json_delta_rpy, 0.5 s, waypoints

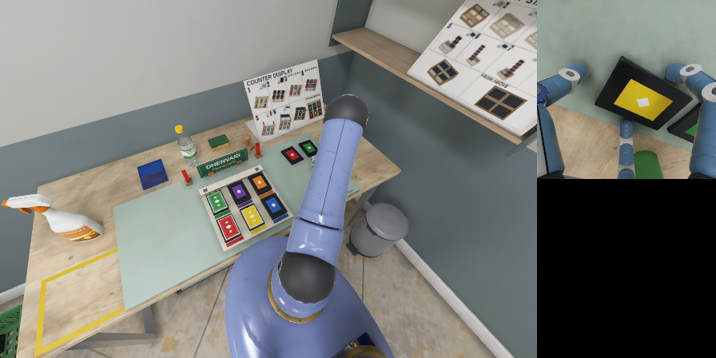R 431 -415 27, 1 1 -100, 100 -2 1, 93, tips 0 -55 147, 47 27 146, -47 27 146. Base. Camera 5 116 779, 52 -28 -81, -47 -88 0

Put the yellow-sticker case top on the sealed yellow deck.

{"arm": {"position": {"x": 0.0, "y": 0.0, "z": -3.9}, "rotation": {"roll": -0.1, "pitch": -0.1, "yaw": 0.0}, "grip": 0.45, "thumb": {"thumb_x": 0.0, "thumb_y": 13.9, "thumb_z": 0.0}, "index": {"index_x": -12.7, "index_y": -7.1, "index_z": -0.1}, "middle": {"middle_x": 13.0, "middle_y": -7.0, "middle_z": -0.3}}}
